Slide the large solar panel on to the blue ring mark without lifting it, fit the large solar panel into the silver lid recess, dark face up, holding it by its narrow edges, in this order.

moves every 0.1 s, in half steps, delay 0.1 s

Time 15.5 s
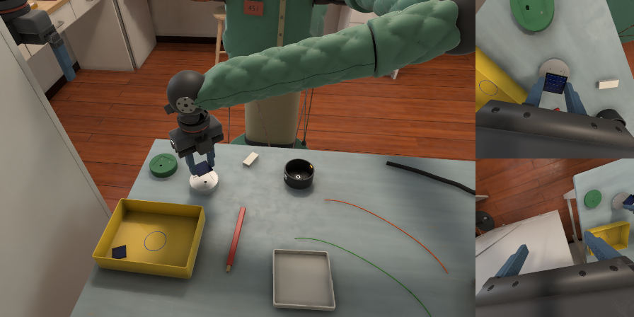C545 R393584400500600500598500480110e337547512 L470641384500600499585500552039e593555390

hold
hold
L503504503500498500500
L501512502
L501522502
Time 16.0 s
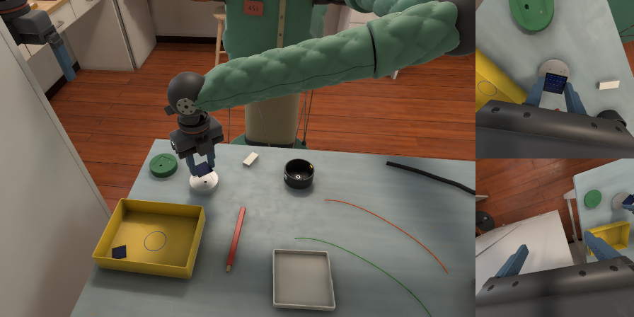C545 R393584400500600500598500480110e337547512 L470642384500600500585500553039e593555389

L501528502e483518496
L501526502
L501518502
L503512503500498500500
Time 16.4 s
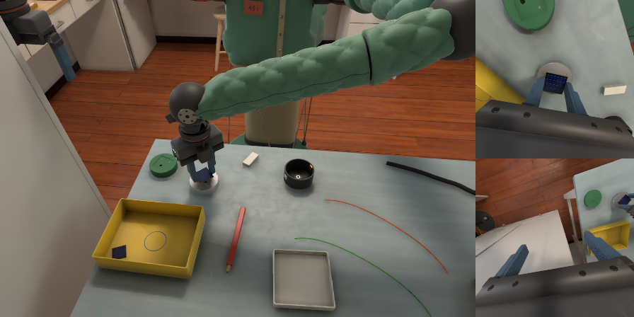C545 R393584400500600500598500480110e337547512 L470648384500600500585500553039e592557389

L501504502
hold
hold
hold
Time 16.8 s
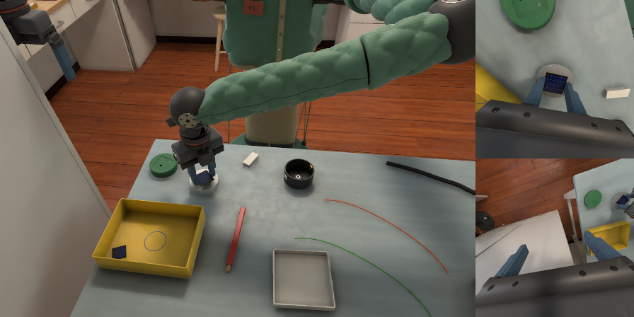C545 R393584400500600500598500480110e337547512 L470650384500600500584500554039e591559389

L503500500
L503504500500502500500
L503504503
L503502503
hold
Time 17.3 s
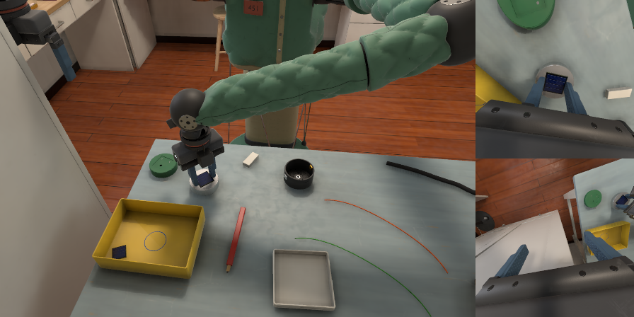C545 R393584400500600500598500480110e337547512 L470651384501600500585500553039e591559389

hold
hold
L501498502500500500511
hold
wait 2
